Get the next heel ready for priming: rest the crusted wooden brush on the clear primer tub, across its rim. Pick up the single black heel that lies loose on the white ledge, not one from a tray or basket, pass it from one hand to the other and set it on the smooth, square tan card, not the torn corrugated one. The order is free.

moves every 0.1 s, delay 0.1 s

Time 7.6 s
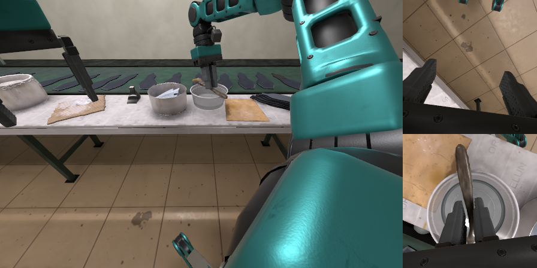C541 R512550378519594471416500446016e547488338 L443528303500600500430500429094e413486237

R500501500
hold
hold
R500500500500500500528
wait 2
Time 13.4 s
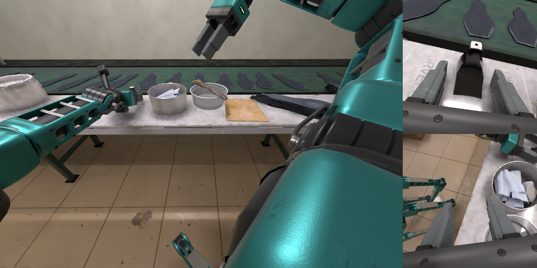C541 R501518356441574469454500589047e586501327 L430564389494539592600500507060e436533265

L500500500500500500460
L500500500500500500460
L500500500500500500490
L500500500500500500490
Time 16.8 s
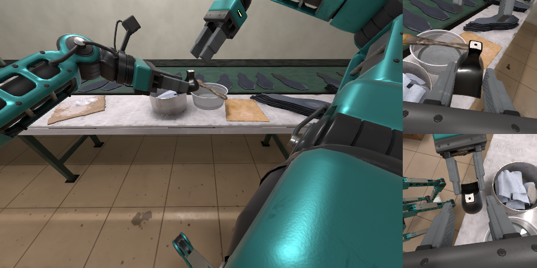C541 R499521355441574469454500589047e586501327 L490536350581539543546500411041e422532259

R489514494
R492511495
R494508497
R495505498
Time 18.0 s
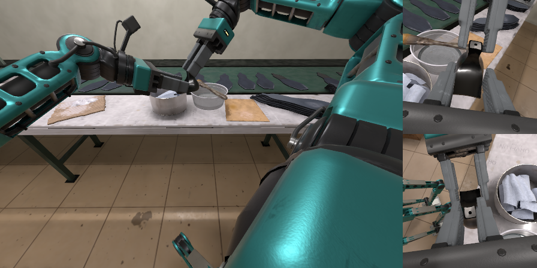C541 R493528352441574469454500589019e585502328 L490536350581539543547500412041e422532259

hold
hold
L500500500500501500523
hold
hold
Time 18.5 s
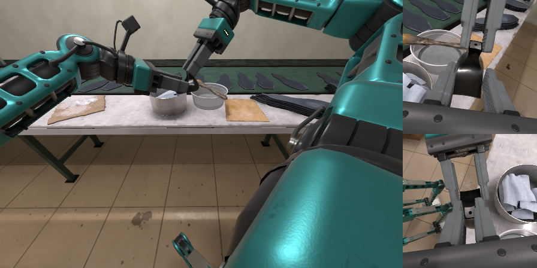C541 R493528352441574469454500589017e585502328 L490536350582539542546500411041e422532259

hold
hold
hold
L495498497
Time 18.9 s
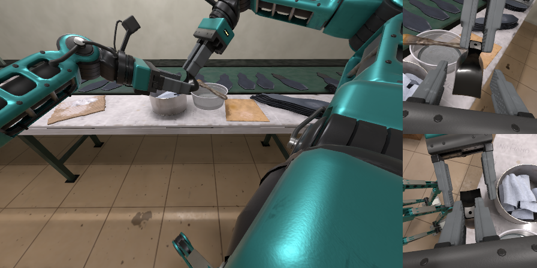C541 R493528352441574469454500589017e585502328 L490536350582539542546500411064e422532259

L485493492
R503500501 L473487486
R510501504 L464484481
R517501507 L463484480500500500511
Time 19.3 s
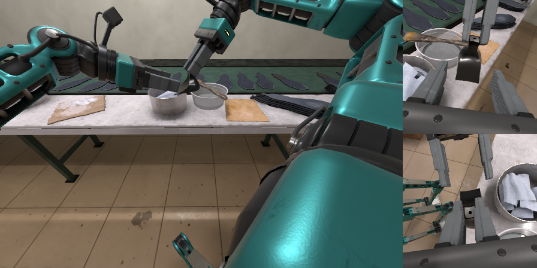C541 R494528353441574469454500589017e586502328 L481532346582539542546500411064e417531256

R524501509 L469488483
R533502512 L477491488500500500528
R541503516500499500500 L483494492
R546503517e497561510 L489496494
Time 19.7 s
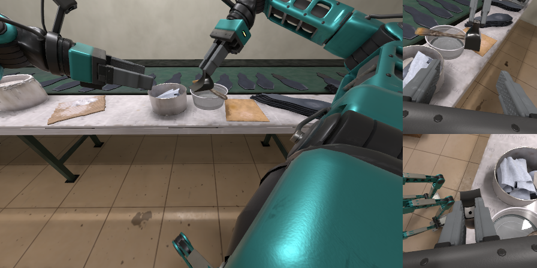C541 R507529357440574469454500589017e590513328 L468527339581539543546500411088e408530249

R549504518500499499500
R544505516
R529503510e499509500
R516502505e503498498
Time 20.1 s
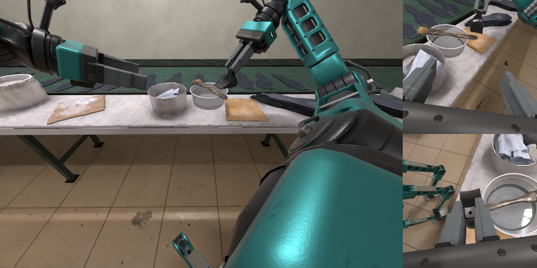C541 R525530364440574469453500588017e587535332 L466526338581539543546500411094e406530247

R512502504e505494497
R513501505e507495494
R513501505e507494494
R512501504e506491496
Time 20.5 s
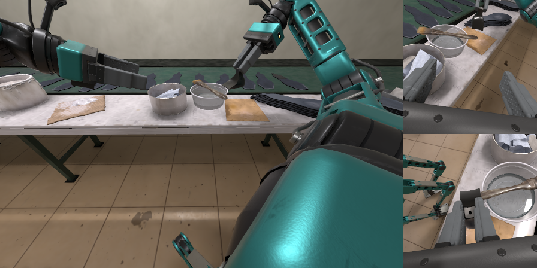C541 R531531366441574469453500588017e589534330 L466526338582539543546500411094e406530247

R511501505e507492494
R512504505e506494496
R516514506e507501494
R521523508e507506493
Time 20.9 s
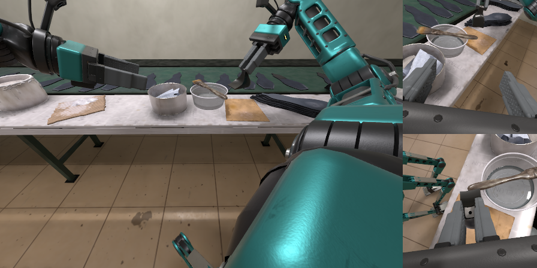C541 R537532369441574469453500588017e592531328 L466526338582539543546500411094e406530247

R519529507e509506491 L500500500
R510533504
R504533501
R501527500
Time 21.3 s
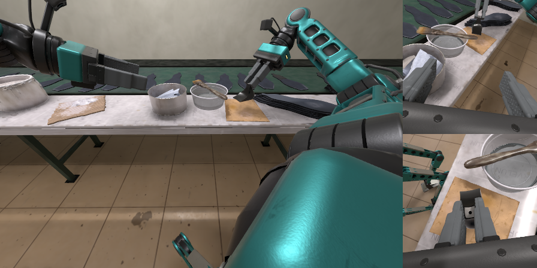C541 R543546371441574468453500588017e595534324 L466526338582539543546500411094e406530247

R500520500
R500514500
R500511500
R500508500
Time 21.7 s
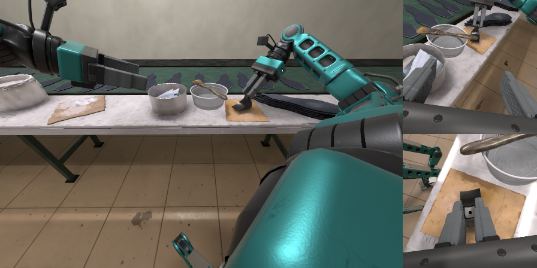C541 R543554371441574468453500588017e597537322 L466526338582539543546500411094e406530247

R500505500
hold
hold
R500501500500500500524
hold
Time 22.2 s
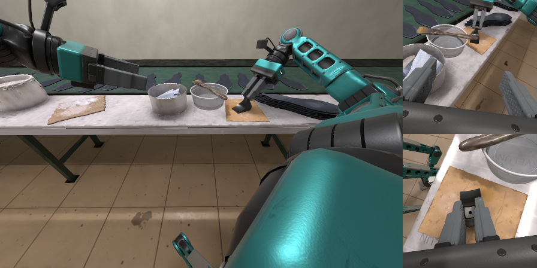C541 R543556371441574469453500588017e597538322 L466526338582539543546500411094e406530247

hold
hold
hold
hold
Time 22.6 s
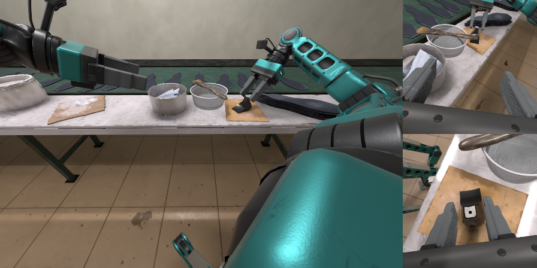C541 R543556371441574469453500588041e597538322 L466526338582539543546500411094e406530247

hold
R503492502
R506483503
R508473499500505500500
R509465492500511500518
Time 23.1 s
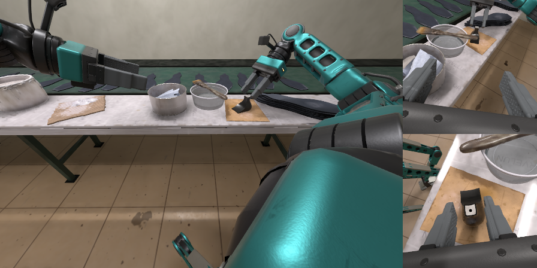C541 R545552372441574469453500588041e597537322 L466526338582539543546500411094e406530247

R507463483500518500500
R503466476500523500540e509518484
R502472476499522500500e510513483
R502478480499518500534e508505487
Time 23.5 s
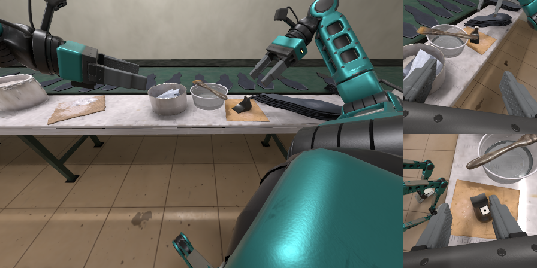C541 R547537365435574485477499597060e599542318 L466526338582539543546500411094e406530247

R501484486499513500500e505503491
R501488490500509500500
R500493495500505501500
R500498498
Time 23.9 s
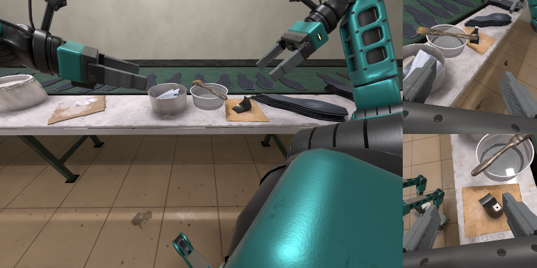C541 R548529358433575500499500600094e602544314 L466526338582539543546500411094e406530247

hold
hold
hold
hold
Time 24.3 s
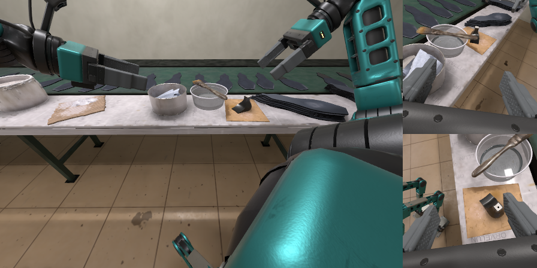C541 R548529358433574500501500600094e602545313 L466526338582539543546500411094e406530247

hold
hold
hold
hold
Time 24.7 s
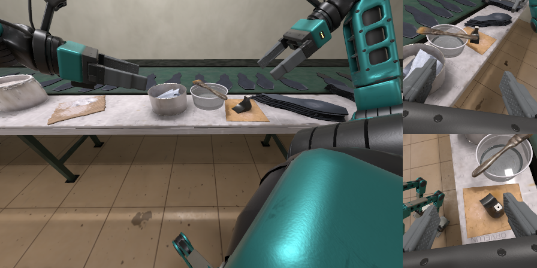C541 R548529358433574500500500600094e602545313 L466526338582539543546500411094e406530247

hold
hold
hold
hold
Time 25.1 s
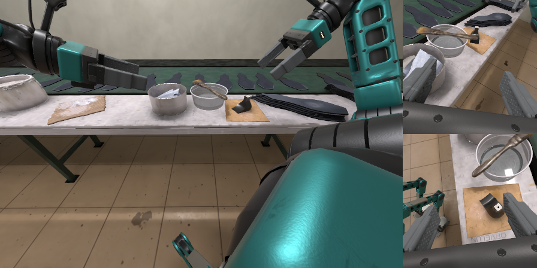C541 R548529358433574500500500600094e602545313 L466526338582539543546500411094e406530247

done
